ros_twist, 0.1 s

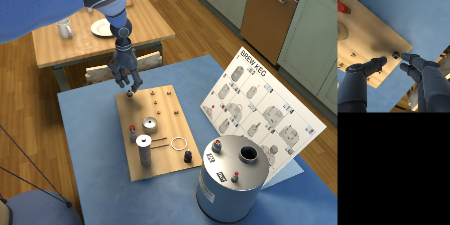R 658 219 84, 0 -1 -100, -60 80 -1, 34, tips 0 -29 177, 15 28 178, -15 28 178. Base. Camera 652 -658 845, 13 67 -73, 98 -19 0

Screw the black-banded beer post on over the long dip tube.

twist: {linear: {x: 0.003, y: -0.002, z: -0.009}, angular: {x: 0.01, y: -0.01, z: 0.03}}
gripper: {position: 0.034}
thumb: {thumb_x: 0.000, thumb_y: 0.000, thumb_z: 0.000}
index: {index_x: 0.000, index_y: 0.000, index_z: 0.000}
middle: {middle_x: 0.000, middle_y: 0.000, middle_z: 0.000}
cmd_vel: {linear: {x: 0.000, y: 0.000}, angular: {z: 0.00}}
